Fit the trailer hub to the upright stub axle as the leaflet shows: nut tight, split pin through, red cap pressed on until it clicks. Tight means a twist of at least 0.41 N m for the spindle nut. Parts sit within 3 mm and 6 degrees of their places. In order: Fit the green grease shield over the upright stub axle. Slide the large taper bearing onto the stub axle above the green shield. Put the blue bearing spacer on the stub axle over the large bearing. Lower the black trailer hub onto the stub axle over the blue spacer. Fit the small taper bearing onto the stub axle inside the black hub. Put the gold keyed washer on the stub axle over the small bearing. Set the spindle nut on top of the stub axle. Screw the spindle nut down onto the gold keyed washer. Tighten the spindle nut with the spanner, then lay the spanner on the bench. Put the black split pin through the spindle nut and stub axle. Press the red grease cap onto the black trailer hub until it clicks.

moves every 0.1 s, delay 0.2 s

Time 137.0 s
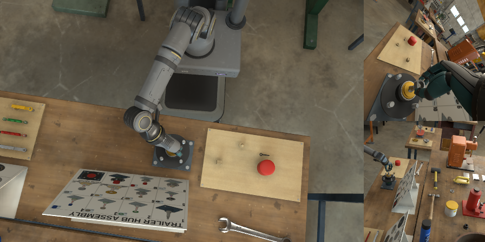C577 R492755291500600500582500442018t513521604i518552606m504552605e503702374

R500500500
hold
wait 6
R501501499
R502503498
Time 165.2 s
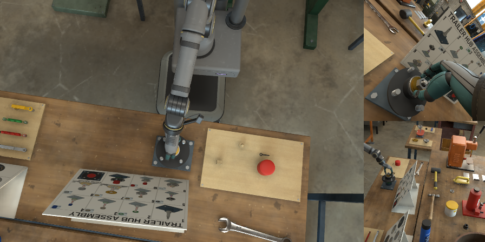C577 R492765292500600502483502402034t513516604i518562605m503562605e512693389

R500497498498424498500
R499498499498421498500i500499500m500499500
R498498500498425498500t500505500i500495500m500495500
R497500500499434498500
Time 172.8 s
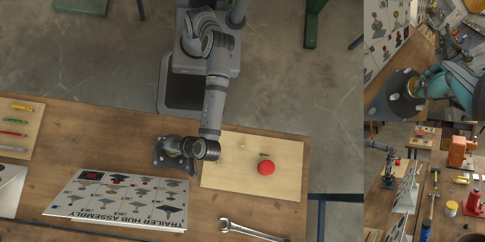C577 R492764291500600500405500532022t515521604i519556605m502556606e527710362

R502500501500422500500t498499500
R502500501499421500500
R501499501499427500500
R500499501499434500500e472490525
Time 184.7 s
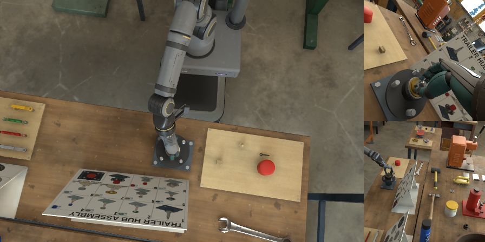C577 R492764291500600500519499402018t513524604i518554605m503554605e506694388

R499500499500548500500
R499500499499546501500t500515496i499490497m501493498
R499499499499539501500t501516494i499489496m501492497
R498499500499526501500t501518494i499488496m501491497
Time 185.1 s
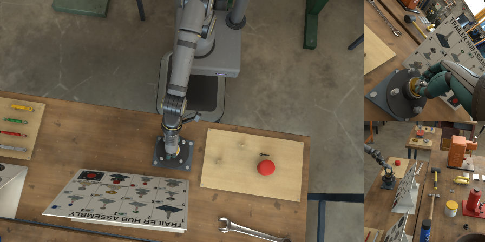C577 R492764291500600501476501403017t513524604i518554605m503555605e511693390

hold
Rt501516495i499490497m501492497
Rt501517494i499489496
Rt501519494
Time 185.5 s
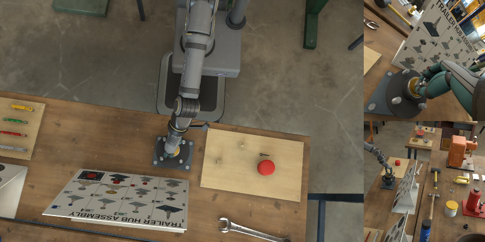C577 R492764291500600500449500414017t513524604i518554605m503554605e514693389

hold
R499500500500506500500
R499500500500519500500
R499500500500533500500
R499500500500545500500
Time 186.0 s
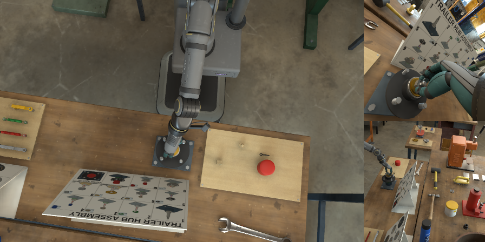C577 R492764291500600500448500415017t513524604i518554605m504554605e514693389

R499500500500549500500t501516495i499490497m500492497
R499500500500545500500t502518493i499489496m500491496
R499500501499534500500
hold
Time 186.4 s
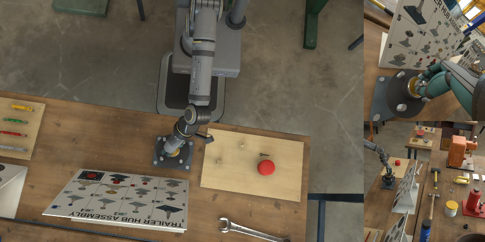C577 R492764291500600500418500443017t513524604i519554605m504555606e517695383

R499499501500509500500m500492497
hold
hold
hold
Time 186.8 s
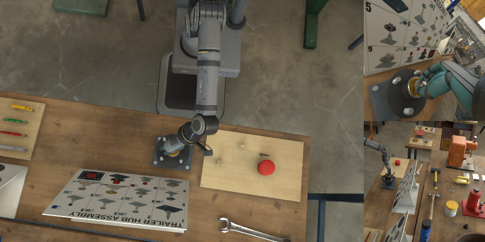C577 R492764291500600500405500470017t514524604i519554605m504554605e519698378

R499499501500513500500
R499499501500527500500
R499499501500542500500
R499499501500548500500
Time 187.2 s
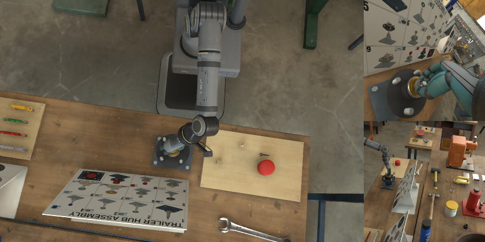C577 R492764291500600500404500474017t514524604i519554605m503554605e519698377

R499499501500546500500
R500499501500538500500t500512497i498493498m500494498
R500499501500525500500
Rt501515496i499492498m500493497
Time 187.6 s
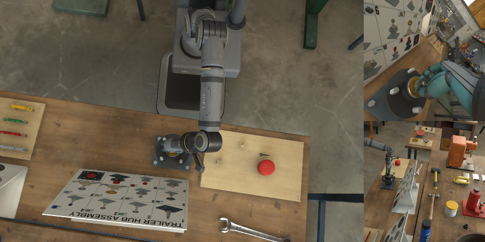C577 R492764290500600500402500522017t513524604i519553605m503554605e521706365

Rt502517495i499490497m501492497
Rt502519493i499489496m501491496
hold
hold
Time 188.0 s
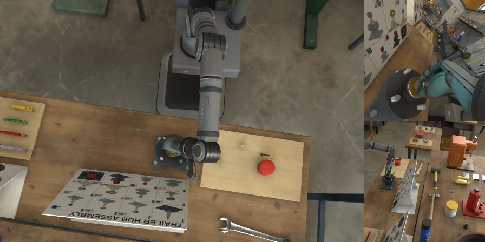C577 R492764290499600500409500542017t512524604i518553605m503554605e521712360

Rt501510498i499495499m500496499
Rt500500501i500501500m500500501
Rt500499500m500501500
R501500502t500499500i500501500m500501500
Rt500499499i500501500m500502499
Rt500498500i500502500m500503500
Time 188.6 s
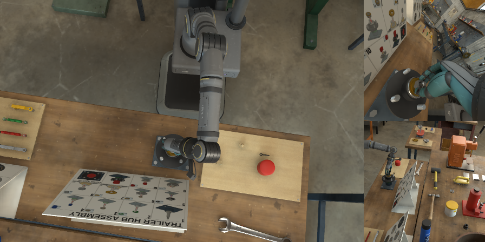C577 R492764290499600500410500543020t512522605i519555605m504556606e521712360

Rt500494500i499506500m500506500
Ri499507500m500505500
Rt500497500
Ri500501500
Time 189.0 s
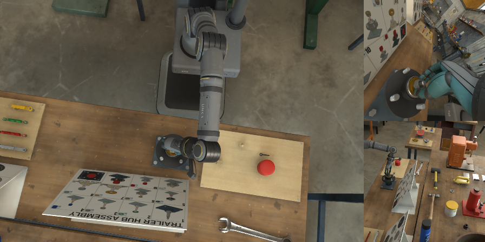C577 R492764291500600500409500543027t512520605i519559605m504559606e521712360

hold
hold
R499500500500486500500
R499500500500471500500
R499499500500452500500
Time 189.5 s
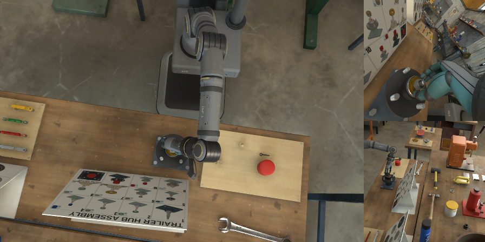C577 R492764291500600500409500542033t512516604i518562605m504562605e521711360

R500499500500439500500
R500499500500431500500
R501499501500427500500
R501499502500427500500
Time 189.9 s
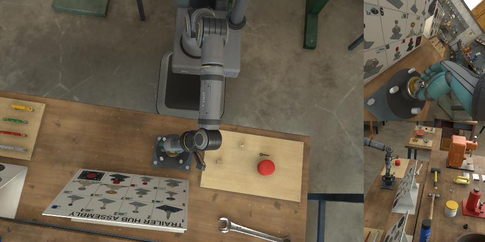C577 R492764291500600500400500510033t512516604i518562605m504562605e521703370

R501499502500428500500
R500499501499434500500
R499498500498440500500e478495517
R498498499498444500500
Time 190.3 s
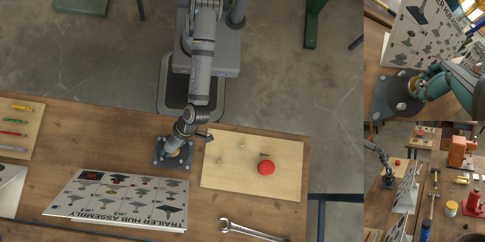C577 R493764291500600502431502428033t512516604i518562605m504562605e516694386

R497498499499445499500
R497498499499443499500
R498498498498439498500
R499498498498433498500
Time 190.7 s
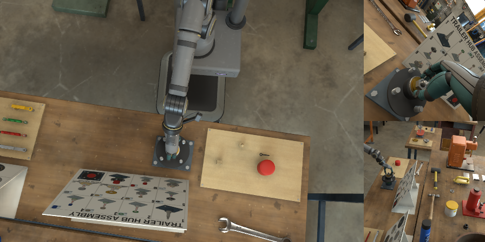C577 R493764292499600502489502401033t512516604i518562605m504562605e509693390

R499497498498428497500
R499497499499426497500
R498498500500434498500
R498500501500448498500t500501500m500499500
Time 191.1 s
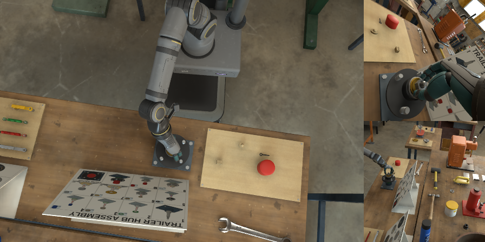C577 R492764291498600501557502418033t512516604i518562605m504562605e497698383

R498501501500466499500t500505500i500495500m500495500
R498500501500482499500t500505500
Rt500505500i500495500m500495500
Rt500504500i500495500m500494500
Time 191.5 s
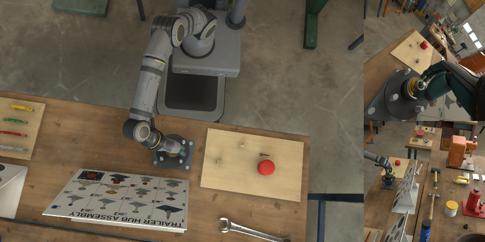C577 R492764291500600500595500468030t513518605i518561605m504561605e488710371

R500500500t500499500i500495500m500495500
Ri500497500
Rt501509498i499496499m500498499
Rt501518495i499492497m500496498
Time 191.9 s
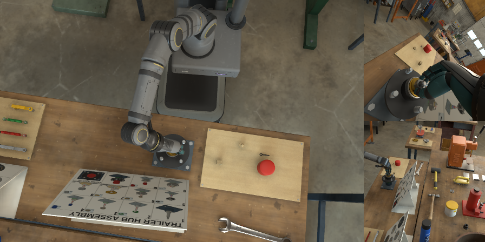C577 R492764291500600500597500474022t513521605i518555606m504555606e487711370

hold
Ri500491497m500495498
Rm500494498
Rt501515496
Ri499490497
Rt501516495
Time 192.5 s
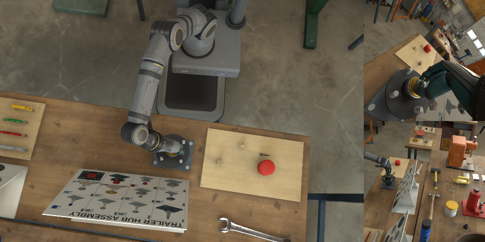C577 R492764291500600500597500474018t513523604i518554605m503554605e487711370

hold
Rt500517495
R500499499500503500500
R500499499500515500500t501519494i499489496m500493497
R500499499500529500500t501520493i499488496
R501499499500542500500
R500499499500549500500
R499499498500546500500
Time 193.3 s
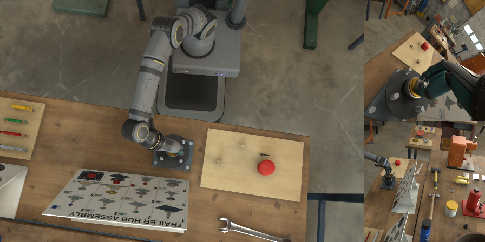C577 R492764291500600500593500462017t513524604i518553605m503554605e488708373

R499499498500538500500
R498499498499525500500
Rt507520494i499491497m501491497
hold
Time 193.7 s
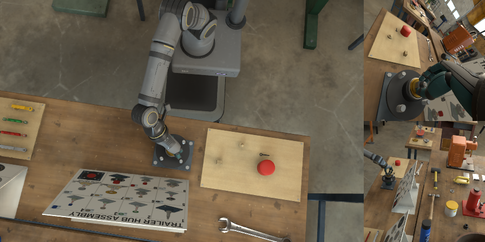C577 R493764292500600500564500423017t509524604i518551605m503555605e496699382

hold
hold
R497499498500501500500t506514496i499494498m500493497
Rt502504499i499498499m500498499
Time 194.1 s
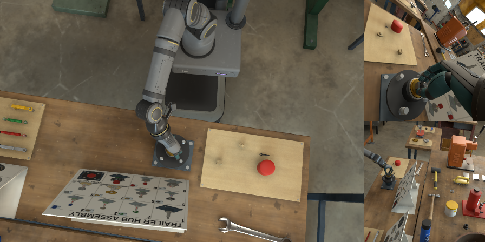C577 R493764292500600500555500417017t509524604i519551605m504556606e498698384

Rt500499500i500501500m500501500
Rt500499500i500501500m500501500
Rt500499500i500502500m500502500
Rt500498500i500502500m500502500
Rt501494500i499506500m500506500
Rt502493500i499508500
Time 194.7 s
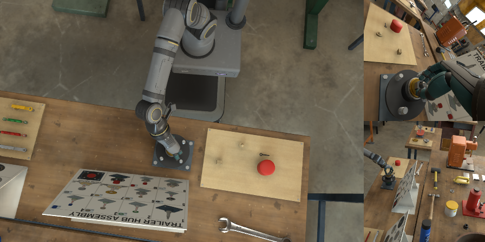C577 R492764291500600500555500416022t509521604i520555605m504558606e498698384

Rt503495500i498508500
Rt503498500i499504500
Rt502500500
hold
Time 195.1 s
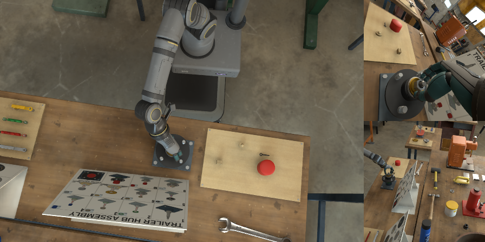C577 R492764291500600500555500416035t511515604i518563605m504563606e498698384

hold
R500492500
R500484500
R500476500
R500474500
R500477500
